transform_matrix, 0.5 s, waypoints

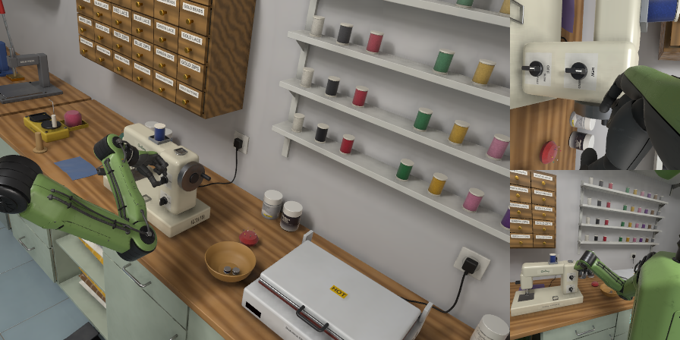R 442 -452 254, -14 -74 -66, 99 -15 -3, 32, tips 16 14 108, 16 80 109, 6 43 74, -10 40 66. Camera -728 -588 984, 86 -12 -49, -6 -99 13
matrix: 0.078 0.987 -0.137 0.442 0.657 -0.154 -0.738 -0.452 -0.749 -0.032 -0.661 0.254; gripper: 0.032; thumb: 0.016 0.014 0.108; index: 0.016 0.080 0.109; middle: 0.006 0.043 0.074; ring: -0.010 0.040 0.066

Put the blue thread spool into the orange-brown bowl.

matrix: -0.136 0.973 0.187 0.592 0.661 0.230 -0.714 -0.392 -0.738 0.027 -0.674 0.355; gripper: 0.033; thumb: 0.016 0.014 0.109; middle: 0.006 0.043 0.073
